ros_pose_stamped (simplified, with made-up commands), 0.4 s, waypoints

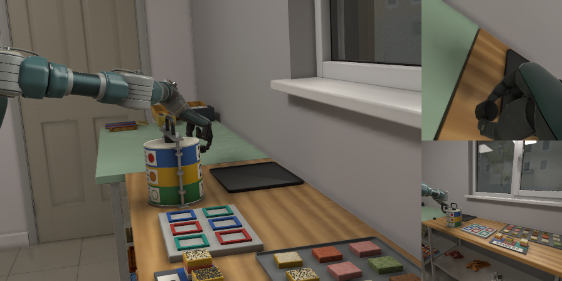R 739 -164 915, 0 0 -100, 67 -74 0, 15, tips 15 26 124, 15 67 125, 7 44 63, -10 42 57, -22 41 52. Base. Camera -594 -1382 1272, 74 65 -18, 65 -76 -7
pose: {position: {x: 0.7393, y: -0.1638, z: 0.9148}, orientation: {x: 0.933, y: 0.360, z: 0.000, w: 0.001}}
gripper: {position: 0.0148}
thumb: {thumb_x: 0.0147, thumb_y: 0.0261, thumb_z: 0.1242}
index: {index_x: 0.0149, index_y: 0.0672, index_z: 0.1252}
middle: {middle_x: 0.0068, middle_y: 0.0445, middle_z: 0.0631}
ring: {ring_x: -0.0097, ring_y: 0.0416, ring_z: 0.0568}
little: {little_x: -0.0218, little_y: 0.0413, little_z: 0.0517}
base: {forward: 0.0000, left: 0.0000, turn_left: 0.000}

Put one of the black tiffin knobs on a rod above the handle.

pose: {position: {x: 0.7392, y: -0.1635, z: 0.9478}, orientation: {x: 0.933, y: 0.360, z: -0.001, w: 0.001}}
gripper: {position: 0.0005}
thumb: {thumb_x: 0.0152, thumb_y: 0.0378, thumb_z: 0.1212}
index: {index_x: 0.0164, index_y: 0.0556, index_z: 0.1224}
middle: {middle_x: 0.0068, middle_y: 0.0445, middle_z: 0.0630}
ring: {ring_x: -0.0107, ring_y: 0.0425, ring_z: 0.0559}
little: {little_x: -0.0214, little_y: 0.0413, little_z: 0.0516}
base: {forward: 0.0001, left: 0.0001, turn_left: 0.000}
